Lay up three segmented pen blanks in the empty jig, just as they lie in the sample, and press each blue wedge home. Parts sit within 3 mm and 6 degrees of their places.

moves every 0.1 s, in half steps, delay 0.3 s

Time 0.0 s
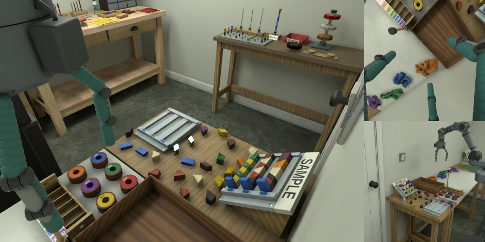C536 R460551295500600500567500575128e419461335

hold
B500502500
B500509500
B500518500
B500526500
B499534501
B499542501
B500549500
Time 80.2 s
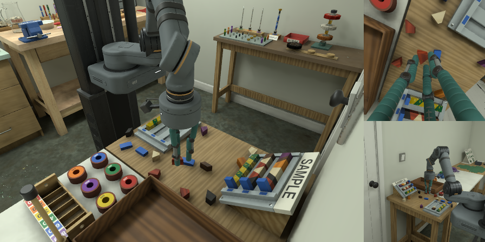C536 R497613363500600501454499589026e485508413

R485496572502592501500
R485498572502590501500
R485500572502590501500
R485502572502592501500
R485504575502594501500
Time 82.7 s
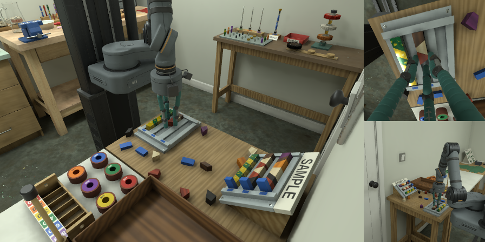C536 R487620415501600500598499481026e480497448

hold
hold
hold
hold
R500498500
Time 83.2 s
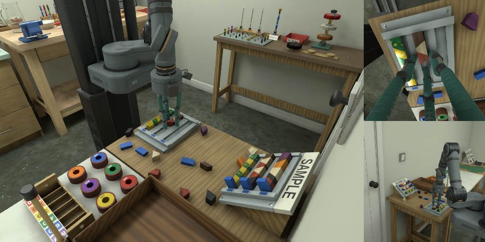C536 R487620415501600500598499481037e480497448

R500490500
R500482500
R500474500
R501472498500504500500
R499478490502520501500
R493488480504540500500
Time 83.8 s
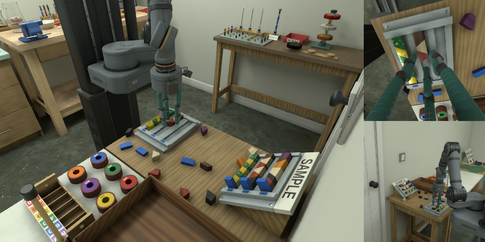C536 R487617416501600500598499481038e480496450

R490492466506564501500e497510475
R488494458508582502500e496514467
R487496455507590504500
R487498452506590506500
R488500451508590507500
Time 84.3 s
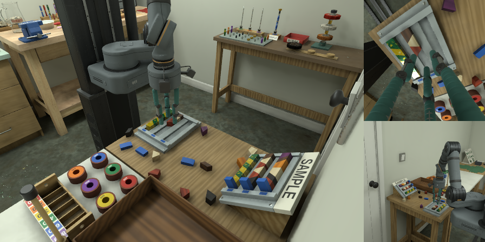C536 R485613410501600503584501446038e479495449

R488500453508590507500
R487502455507590509500
R487504455507590511500
R488506453506592513500
R488508453506590513500
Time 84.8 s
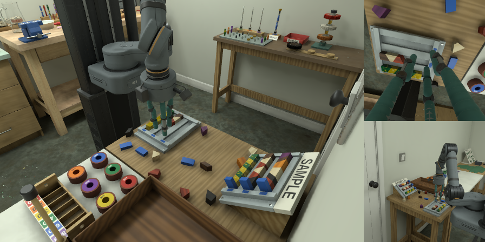C536 R482612397500599510513510401038e479500436

R488510453507590516500
R487512455507586516500
R489514463504570512500
R492512474503550511500
R497506486501526505500
